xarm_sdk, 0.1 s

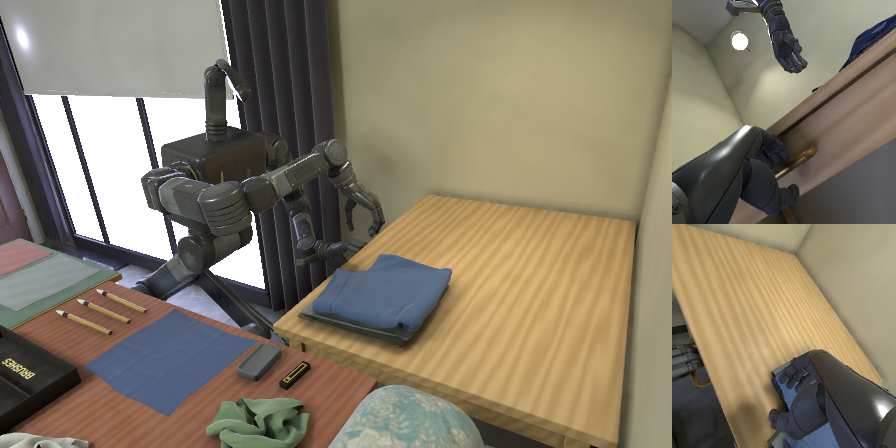R 521 24 906, -15 -8 -99, 87 47 -17, 38, tips 15 20 124, 21 73 125, 4 73 125, -13 74 122, -28 76 109. L 441 167 700, 88 0 -48, -48 0 -88, 38, tips 15 -21 124, 21 -73 125, 4 -74 125, -13 -73 121, -28 -76 109. Base. Camera 1087 -963 1413, -50 77 -40, 85 52 -7
right.set_servo_cartesian([521.4, 23.6, 905.9, -170.4, 0.0, 118.4])
right.set_gripper_position(334)
right.move_thumb(14.8, 20.3, 123.9)
right.move_index(20.9, 73.0, 125.4)
right.move_middle(3.8, 73.1, 124.9)
right.move_ring(-12.9, 73.7, 121.8)
right.move_little(-27.9, 75.9, 109.3)
left.set_servo_cartesian([440.6, 166.9, 699.7, -118.9, -0.1, -90.0])
left.set_gripper_position(335)
left.move_thumb(15.0, -20.6, 124.2)
left.move_index(20.9, -73.3, 125.3)
left.move_middle(4.2, -73.5, 125.1)
left.move_ring(-12.7, -73.4, 121.5)
left.move_little(-27.5, -75.9, 109.5)
base.move(0.0, 0.0, 0.0)

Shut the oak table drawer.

right.set_servo_cartesian([521.5, 23.6, 906.0, -170.4, 0.0, 118.4])
right.move_thumb(14.6, 20.1, 123.9)
right.move_index(20.8, 73.0, 125.3)
right.move_ring(-12.8, 73.3, 121.8)
right.move_little(-27.9, 75.5, 109.3)
left.set_servo_cartesian([437.5, 166.8, 701.5, -118.9, -0.1, -90.0])
left.set_gripper_position(342)
left.move_thumb(15.0, -19.6, 124.2)
left.move_index(20.9, -73.6, 125.4)
left.move_middle(4.2, -73.8, 125.1)
left.move_ring(-12.7, -74.4, 121.5)
left.move_little(-27.6, -76.1, 109.5)
base.move(0.1, 0.0, 0.0)
